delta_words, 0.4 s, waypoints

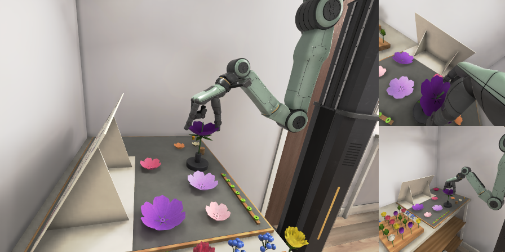R 68 211 663, -2 99 -11, -96 -5 -26, 73, tips 19 -7 148, 20 117 151, 8 52 83, -14 50 73. Base. Camera 391, 3 31 95, 100 -9 0

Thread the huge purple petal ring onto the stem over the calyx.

R right 0 tipaway 0 open 6t500496500i500509497m500500501r500500501
